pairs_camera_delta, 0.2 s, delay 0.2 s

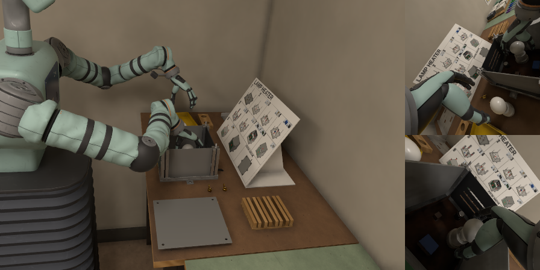R -54 68 1248, -8 89 46, 96 -6 29, 66, tips 12 0 105, 20 79 106, 5 78 105. L -80 -124 1382, -7 88 46, -96 -19 22, 65, tips 13 0 105, 20 -78 106, 5 -78 106. Base. Camera 708, 8 -89 -46

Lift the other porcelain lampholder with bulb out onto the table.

R: position x=-2 y=+15 z=+8 rotation rx=+0.1 ry=+0.0 rz=+0.0 grip=+1 thumb thumb_x=+0 thumb_y=+1 thumb_z=+0 index index_x=+0 index_y=+0 index_z=+0 middle middle_x=+0 middle_y=-1 middle_z=+0 | L: position x=-4 y=-15 z=+4 rotation rx=+0.3 ry=+15.7 rz=+6.6 grip=-19 thumb thumb_x=+0 thumb_y=-7 thumb_z=+0 index index_x=-1 index_y=+6 index_z=+0 middle middle_x=+0 middle_y=+7 middle_z=+0 | base forward=+0 left=+0 turn_left=+0.0
